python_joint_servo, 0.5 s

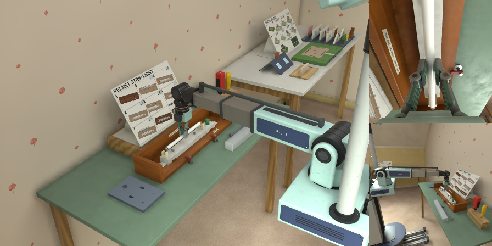R joints 9 88 139 140 0 -88 82, 781 -112 95, 0 0 -100, -100 0 0, 14. Torso joints 661. Base. Camera -223 1178 1107, 53 -68 -50, -81 -59 -5
arm.servo_j([0.152, 1.533, 0.139, 0.140, -0.001, -1.530, 1.423])
arm.gripper.move(0.014)
torso.move(0.661)
base.move(0.000, 0.000, 0.000)

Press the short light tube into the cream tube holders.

arm.servo_j([0.152, 1.514, 0.139, 0.141, -0.001, -1.511, 1.423])
arm.gripper.move(0.000)
